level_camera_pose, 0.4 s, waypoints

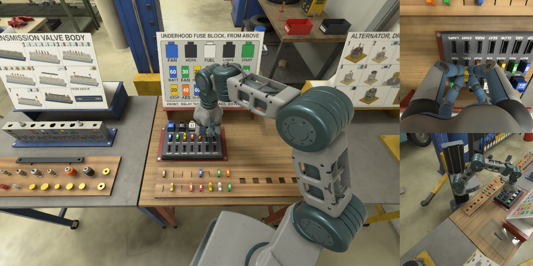R 31 577 421, 0 100 0, -71 0 70, 12, tips 0 -16 156, 16 0 156, 0 15 156, -16 0 156. Base. Head 29 54. Camera 677, 0 81 58, 100 0 0
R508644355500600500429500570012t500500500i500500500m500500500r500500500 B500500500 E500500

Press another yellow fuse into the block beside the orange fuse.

R508647354500600500428500569000t500511494i481500489m500482490r518500489
